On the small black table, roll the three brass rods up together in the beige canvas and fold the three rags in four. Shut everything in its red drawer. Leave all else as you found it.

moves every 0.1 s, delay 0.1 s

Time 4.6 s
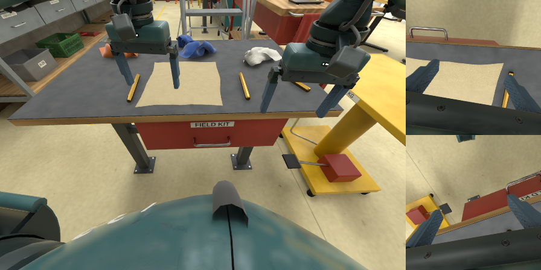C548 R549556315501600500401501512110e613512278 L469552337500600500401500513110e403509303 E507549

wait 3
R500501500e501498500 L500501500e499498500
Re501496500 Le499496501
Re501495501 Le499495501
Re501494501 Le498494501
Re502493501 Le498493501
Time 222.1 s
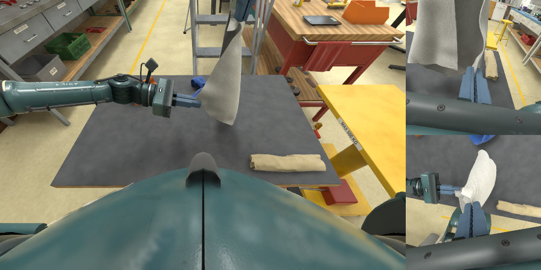C554 R521531348481598500594518529002e584493297 L497577335596526501501500400002e387537291 E500554

R502506494497515502500 L483494503499500510500
R502505494496515502500 L483493504499501511500
R502505493496516502500 L484492505500501511500
R502505493496517501500 L485492505500500511500
R502506494496517501500 L485491505500500512500e504470497
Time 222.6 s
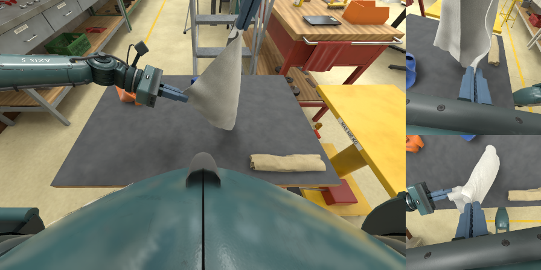C554 R522534344477597500597523499002e589493294 L488574337589545500500500400002e386523289 E500554

R502505494496516502500 L486490504500500512500e505470497
R502506494495517503500 L487490504500500512500e505473496
R502506493495517502500 L489490503500500511500e505478496
R502506493495517502500 L490489502500500511500e504482496
R502505493495517502500 L490489500500500512500e503485496
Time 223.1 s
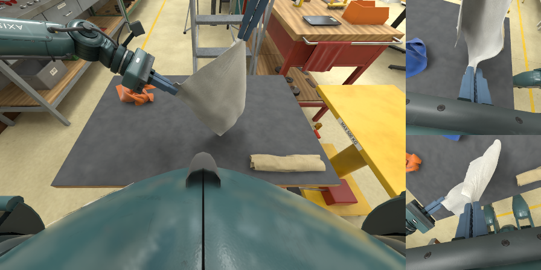C554 R523537341474597500591525467002e593493292 L481569339578563501501500400002e389510287 E500554

R502506493495516502500 L491489497500500512500e502487495
R502506494495516502500 L492489496500500511500e502488495
R502505494495516502500 L492488495500500511500e503488496
R502505494495516502500 L493488494500500511500e505485496
R502505494495516502500 L494488493500500511500e507483496
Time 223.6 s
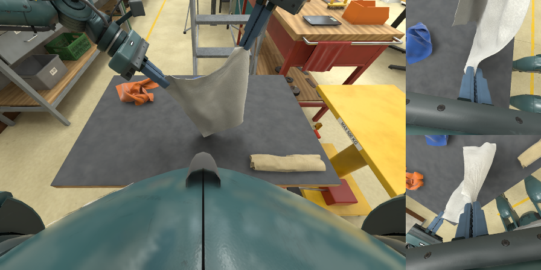C554 R523540338470595500577524441002e597493289 L476563337564577501501500400002e390505285 E500554

R502506494495516502500 L494488493499500511500e506487497
R501505494495515501500 L494488494499500511500e505490498
R501505494494514501500 L495488495500500510500e506489498
R501504495495513502500 L496488495500500509500
R502505494495513502500 L497489494500500509500
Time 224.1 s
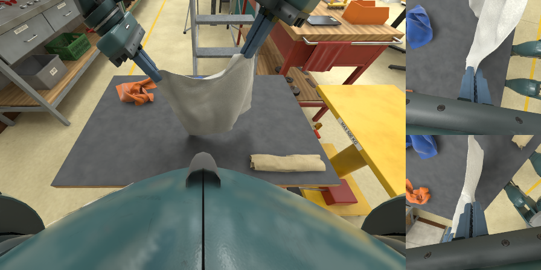C554 R524543334467594500554519418002e600492286 L473556334545589500501500400002e394496283 E500554

R502505495495513502500 L498489495500500509500
R502504495496512501500 L498490495500500508500
R502504496496511501500 L498490496500500508500
R501503496496510501500 L499491496500500507500
R501503496496509501500 L499491496500500506500
